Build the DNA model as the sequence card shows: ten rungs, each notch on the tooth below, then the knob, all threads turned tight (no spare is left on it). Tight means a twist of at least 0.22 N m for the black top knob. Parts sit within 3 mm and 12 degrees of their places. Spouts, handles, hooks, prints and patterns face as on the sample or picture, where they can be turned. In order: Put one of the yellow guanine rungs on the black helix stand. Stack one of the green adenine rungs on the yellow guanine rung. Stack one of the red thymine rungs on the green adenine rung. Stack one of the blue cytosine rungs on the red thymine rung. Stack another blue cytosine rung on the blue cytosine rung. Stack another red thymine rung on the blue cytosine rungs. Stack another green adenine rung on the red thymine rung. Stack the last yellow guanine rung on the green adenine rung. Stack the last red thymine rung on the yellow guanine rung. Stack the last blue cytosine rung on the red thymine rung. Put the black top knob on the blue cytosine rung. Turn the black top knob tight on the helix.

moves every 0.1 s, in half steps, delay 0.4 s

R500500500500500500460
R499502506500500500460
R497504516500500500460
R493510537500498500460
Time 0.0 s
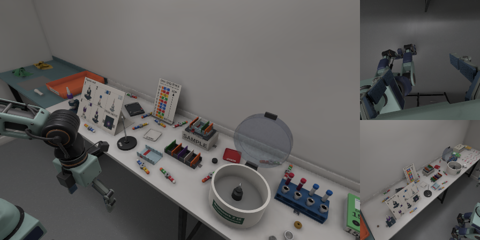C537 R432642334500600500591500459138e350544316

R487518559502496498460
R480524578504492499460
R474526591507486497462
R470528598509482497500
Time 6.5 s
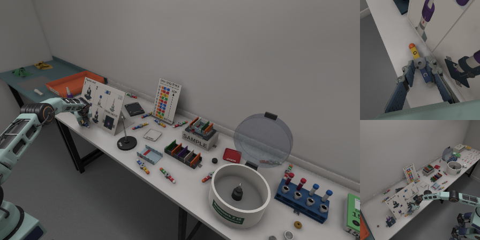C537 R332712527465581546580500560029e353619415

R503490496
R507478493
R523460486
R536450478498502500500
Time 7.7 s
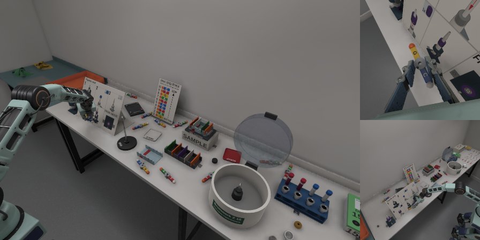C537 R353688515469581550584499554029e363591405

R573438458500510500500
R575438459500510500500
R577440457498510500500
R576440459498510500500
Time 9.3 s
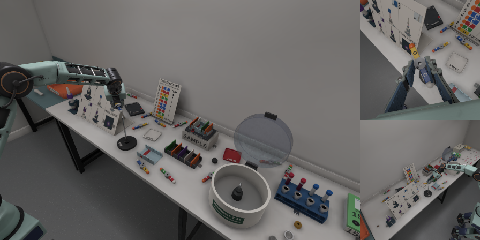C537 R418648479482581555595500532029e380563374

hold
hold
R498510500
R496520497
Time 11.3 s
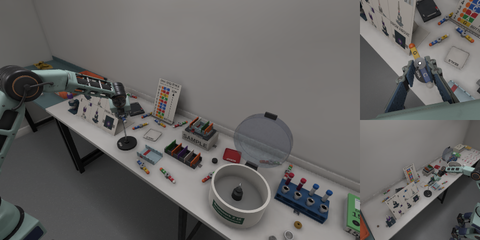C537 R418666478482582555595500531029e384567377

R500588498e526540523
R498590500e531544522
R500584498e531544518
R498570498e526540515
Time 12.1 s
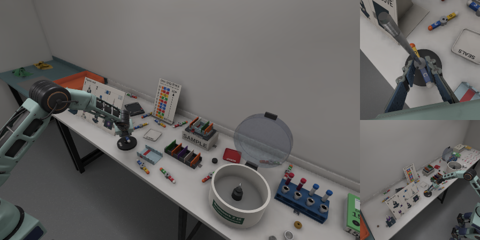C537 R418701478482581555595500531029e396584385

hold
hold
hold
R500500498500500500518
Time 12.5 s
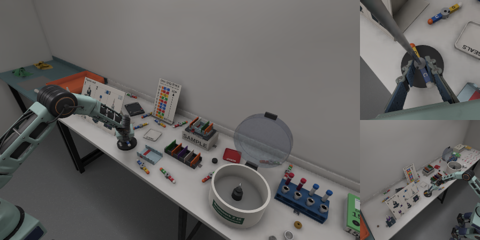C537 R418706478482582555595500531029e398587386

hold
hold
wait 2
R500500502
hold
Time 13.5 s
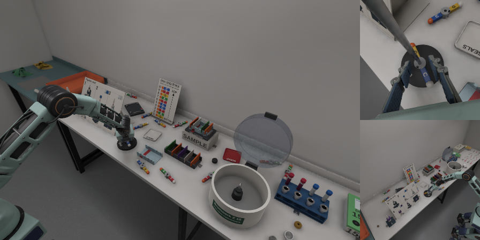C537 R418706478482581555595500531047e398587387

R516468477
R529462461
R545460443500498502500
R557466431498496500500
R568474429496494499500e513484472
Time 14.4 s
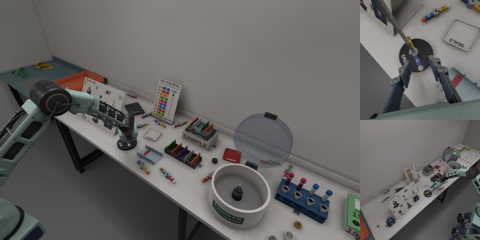C537 R430695463482582554595500532047e401578376

R579496433494494497500
R581498433494494497500
R579502433494494497500
R579504435494494497500
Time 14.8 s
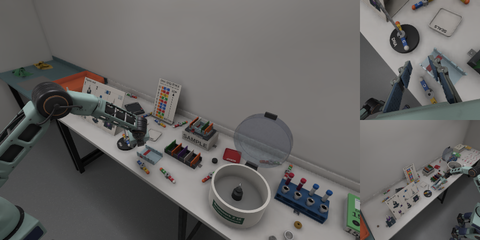C537 R448692447479585549592500538047e406579371

R579508435494494497500e537538486
R577514433494494497500e539544487
R575520434496494497500e542548483
R563526444496496497500e540546483
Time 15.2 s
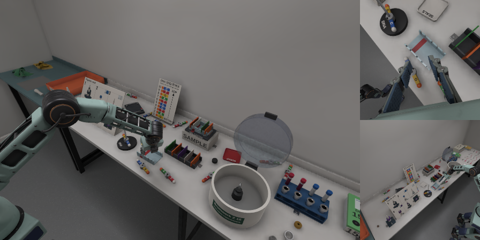C537 R464692434479587545591500542047e414584366

R548534458498496500500e531546485
R527532476e520534491
R512524490e509518496
R502512498
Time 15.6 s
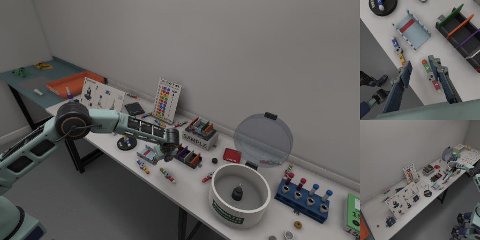C537 R482696418479589541589500546047e423594363

hold
hold
hold
R501510504
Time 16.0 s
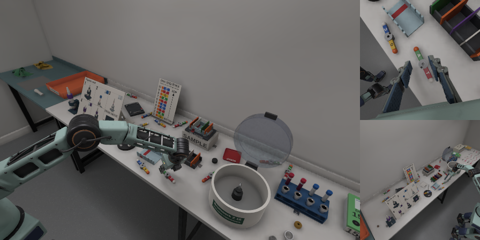C537 R485701415478589540588501547047e426600362

R503524507
R503542507
R501550504
R500542502500502498500
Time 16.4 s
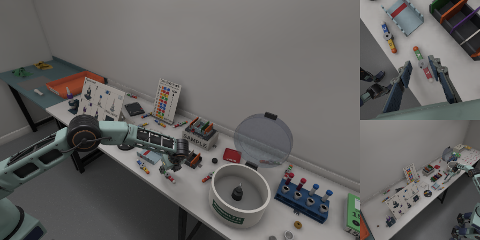C537 R485702415478589540588500547047e426600362

R500526500
R500512500
hold
hold
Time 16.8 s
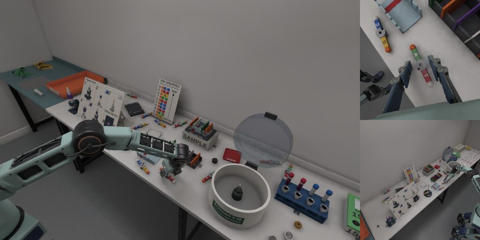C537 R486711416478589540588500547047e428606363

R500500500500500500472
hold
hold
hold
hold
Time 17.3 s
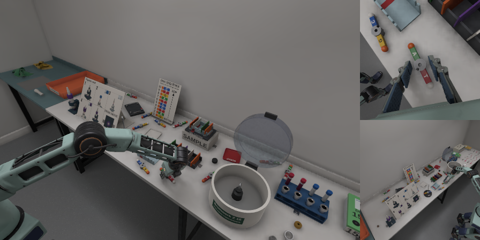C537 R486713416479589540588500547047e429607363

hold
hold
hold
R500490502
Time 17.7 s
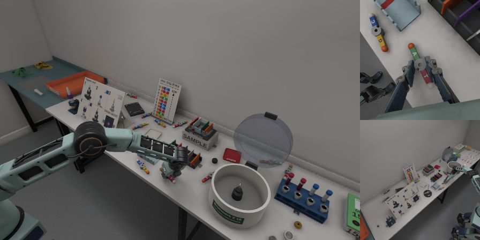C537 R486713416479589540588500547029e429607363

R498476502
R495456507
R489438514
R474424530498498500500
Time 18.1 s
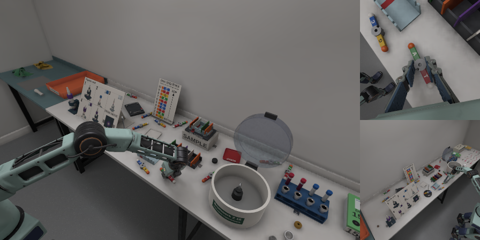C537 R486712416479589540589500547029e428606362

R460422542498494500500
R448426550500490502500
R442430553500488502500
R439434554500486502500
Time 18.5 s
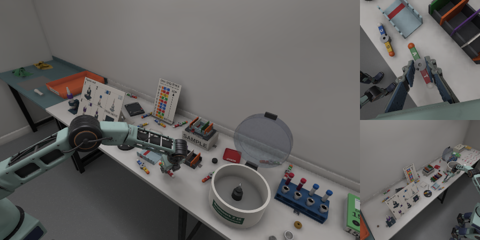C537 R483700420479589540588499547029e424597363

R436436551500486500500e459462523
R436434551500486500500e456462520
R434434549500486502500e460468517
R434434549502484502500
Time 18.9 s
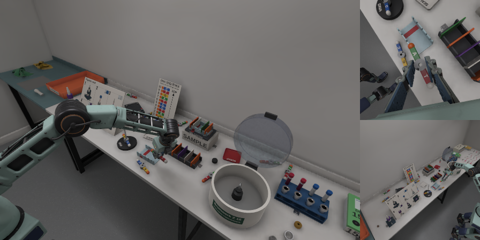C537 R469683432475589538583500555029e416587367

R436436550502484500500
R434436551500486500500
R434440553500486502500
R435444557500486502500
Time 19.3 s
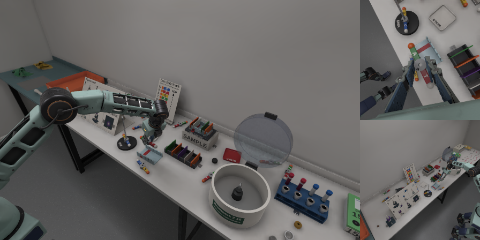C537 R455668443471589535577500564029e407579371

R436446562500486500500
R435454568500486500500
R436462572502486500500
R439476578502486502500
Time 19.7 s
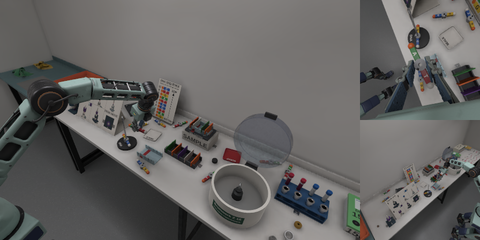C537 R440655455468589531570500572029e400576374

R443488581500486502500
R454506577500490500500
R466518563502496500500
R478518541
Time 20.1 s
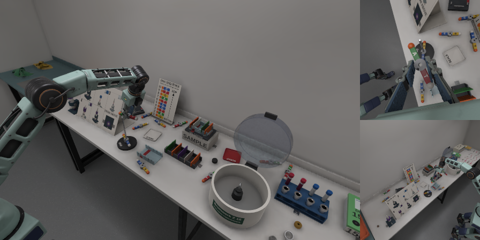C537 R428648468465589528563500578029e396579382

R490516523
R497508508
R500504502
hold
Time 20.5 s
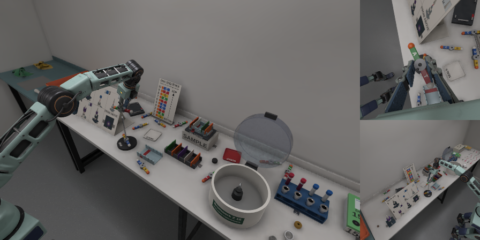C537 R420651482463589526559500581029e395590391

hold
R499504492
R495510483
R493516481
R495522485
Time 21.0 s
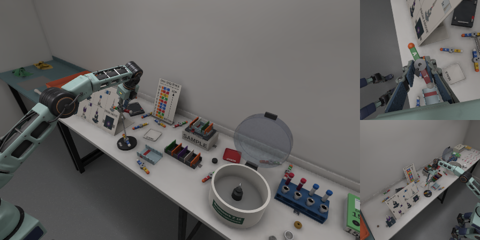C537 R419652483463589527559500581029e395591392

R497522491
R501518496
R500514500
R500512500e493502507
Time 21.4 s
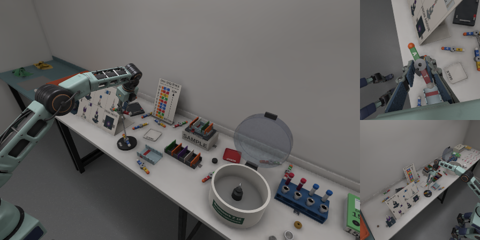C537 R418655480463589527559500581029e394586389

R500508500e493500505
hold
hold
hold
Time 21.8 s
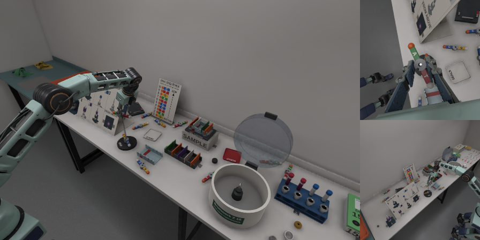C537 R418659479463589527559500581029e393586389

R500510500
R500522500
R500544500
R500562500
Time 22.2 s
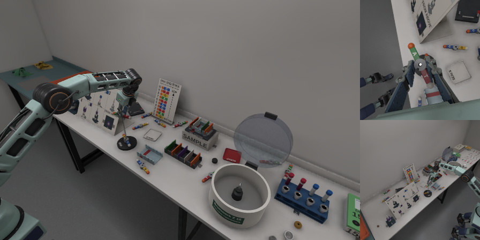C537 R418659479463589527559500581029e393586390

R500576500
R500580500
R498582500
R500582500
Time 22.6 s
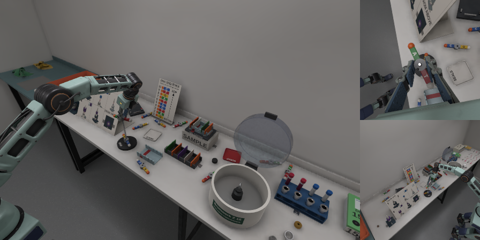C537 R418668479463589527559500581029e394588390

R500582498
R500576498
R500562498
R500546500
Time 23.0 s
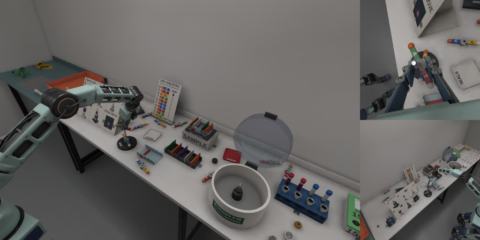C537 R418688479463589527559500581029e396594393

R500528500
R498518500
hold
hold
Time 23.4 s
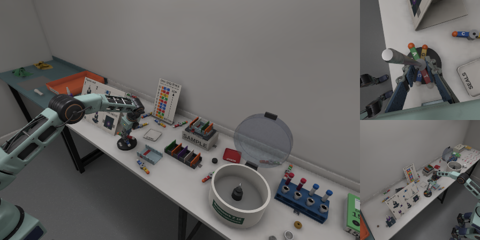C537 R418700479463589527559500581029e399601395

R500502498500500500518
hold
R500500500
hold
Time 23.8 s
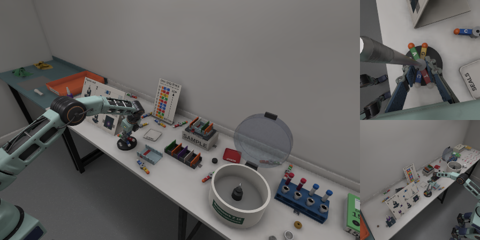C537 R418702479463589527559500581029e399601395

hold
hold
R500488500
R500472500
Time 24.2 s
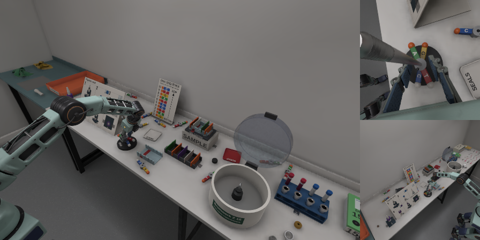C537 R418702479463589527559500581047e399601395

R502448498e487474496
R505424497
R509406496
R514394490
R519390485500498500500
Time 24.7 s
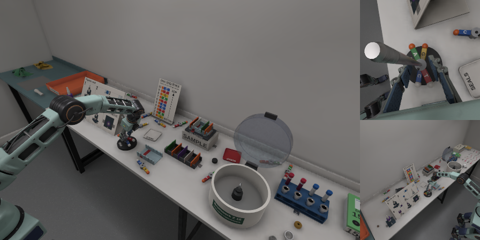C537 R418698479463589527559500581047e398598394

R520392479500494498500
R523394474
R524396468500494500500
R524400460500494500500
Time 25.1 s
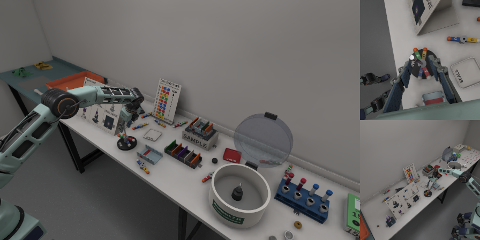C537 R421677477464589527559499581047e396589390

R519402453500494500500
R508406445500494498500
R499408439
R485412436498496500500
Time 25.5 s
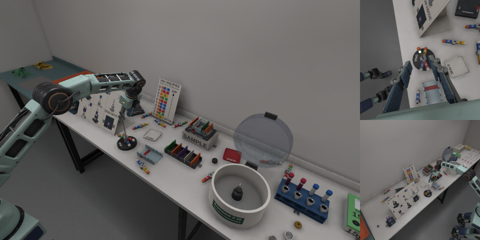C537 R426651470464589526555498583047e396581384

R471416438498494500500e461444456
R456416441500494498500e451440455
R444416447500494498500
R440418461498494500500
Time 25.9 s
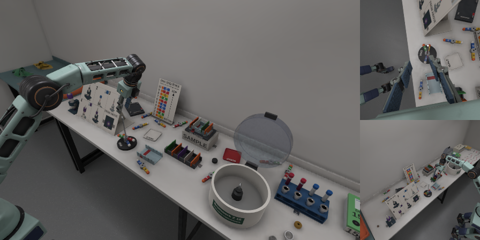C537 R427633459464590526553497585047e392570374

R439418477498494500500
R449422499
R465426514500496500500
R488448520
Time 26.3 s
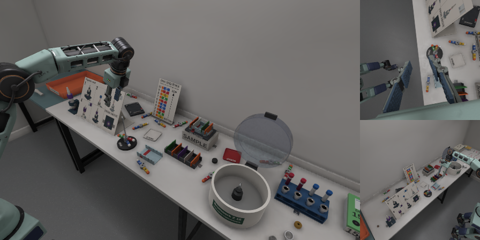C537 R415612445465590524549496587047e381558363

R503474519
R504492513
hold
R500500500
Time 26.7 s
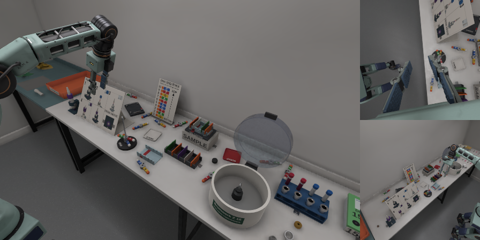C537 R407598446465591524547495588047e379557364

hold
hold
hold
hold
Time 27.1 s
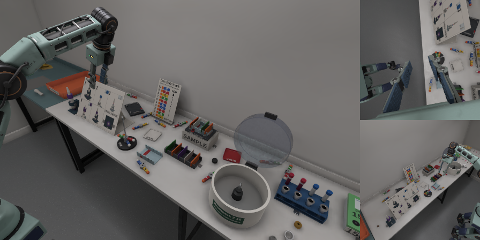C537 R408596448464590523547496588047e381559366

B500499500
B501497500
B502495499
B502494499
B502492499
B502491499
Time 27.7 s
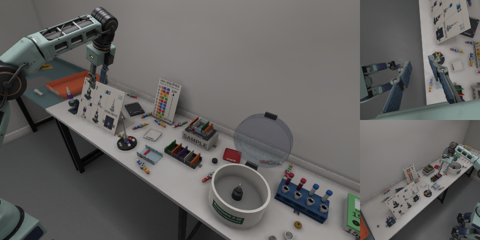C537 R408596448464590523547496588047e381559366

B503489498
B504488498
B504486498
B504485498
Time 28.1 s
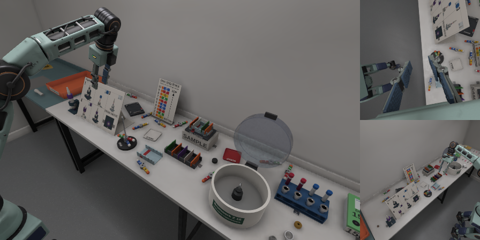C537 R412596447464590523547496588047e385559365

B505483498
B506482498
B506481498
B506479497
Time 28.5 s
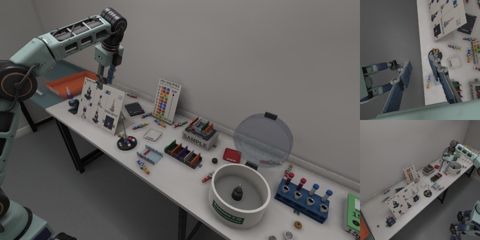C537 R418596446464590524548496588047e391559364

B506478497
B507477497
B507476497
B507474496
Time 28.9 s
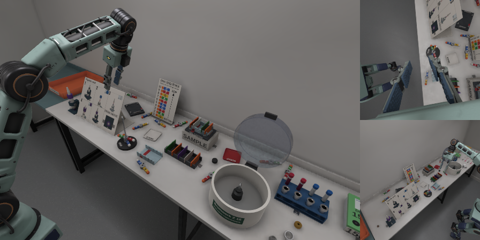C537 R427596445465590524548496587047e400559363

B508473496
B508472496
B508471496
B509469496
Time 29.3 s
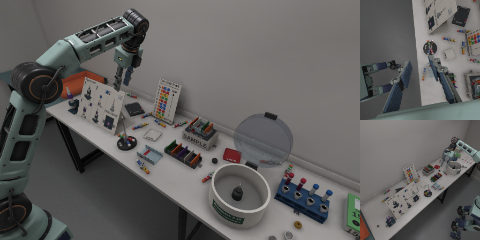C537 R441596442465590524549496587047e412559361

B510468496
B510467496
B509467495
B509466495
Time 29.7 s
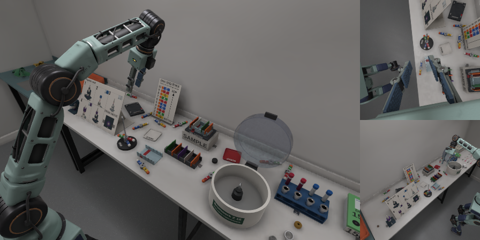C537 R453596439465590525550496586047e425559358

B510465495
B511464495
B511464495
B511463495
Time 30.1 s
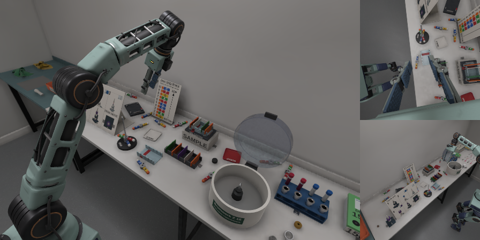C537 R472596435465590525552496586047e441559355

B511462495
B511461495
B511461495
B511460495
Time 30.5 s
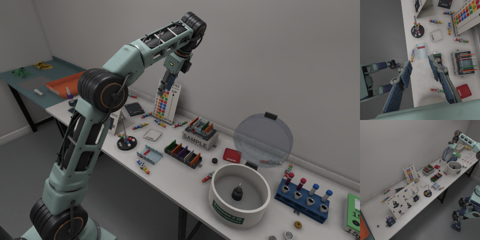C537 R488596432466590526553496585047e458559351

B512460494
B512460494
B512459494
B512459495
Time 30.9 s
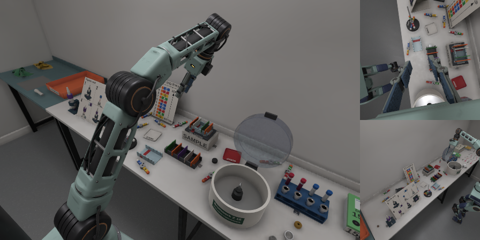C537 R509596426466590526554496584047e476559347

B512458495
B512458495
B512459494
B512459494
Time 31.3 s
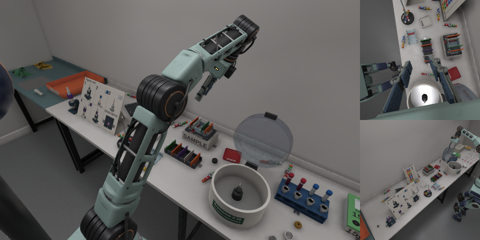C537 R527596422467590527556496583047e494559342

B512459494
B511459495
B511460495
B512460494
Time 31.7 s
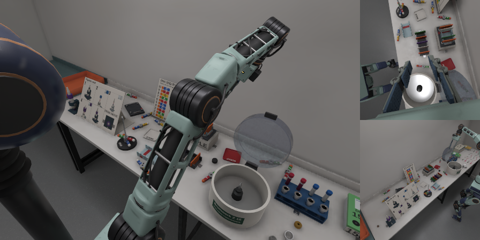C537 R547596416467590527557496582047e514559337

B512460494
B512460495
B511460495
B511461495
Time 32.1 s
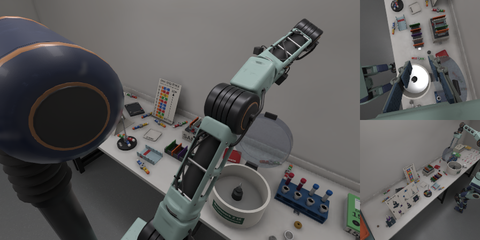C537 R567596410468590528558496581047e532559332

B511460494
B511461494
B511462495
B511463495
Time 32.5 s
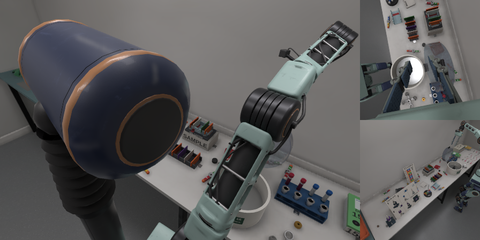C537 R589596403468590528560496580047e550559326

B511463495
B510465495
B510466496
B510467496
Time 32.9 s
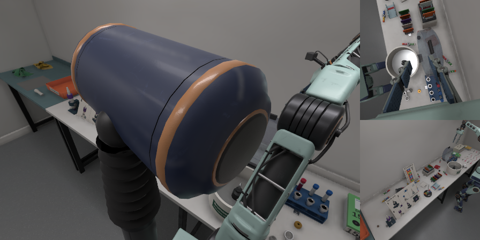C537 R606596397468590529561496579047e567559320

B510467495
B509468495
B509469496
B509471496
